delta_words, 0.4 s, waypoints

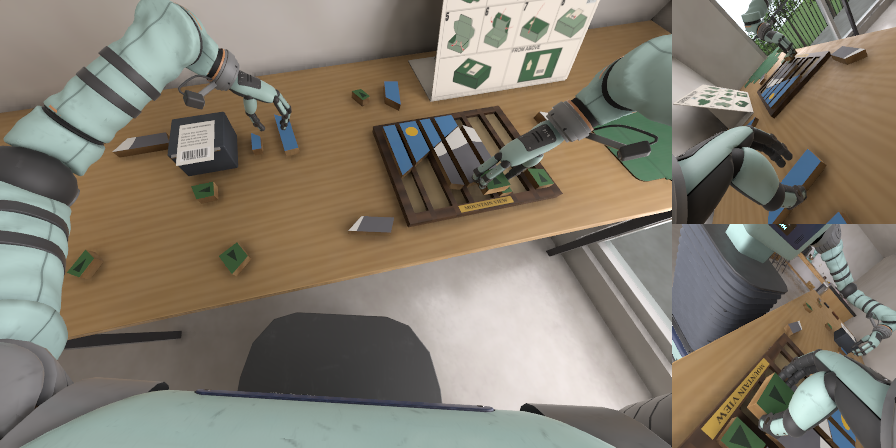R 313 377 265, 4 100 1, -98 4 -19, 41, tips 12 12 105, 20 65 105, 5 65 105. L -148 366 408, 0 100 0, -98 0 -21, 33, tips 12 -16 104, 20 -62 105, 6 -62 105. Base. Camera 1240, -1 91 41, 100 1 0

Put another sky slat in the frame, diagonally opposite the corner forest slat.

R left 2 down 3 near 2 tipaway 0 close 14t502517497i499491499m500491498 L left 54 down 30 away 5 cw 1 open 1t501500500i500500500m500500500 B500500500
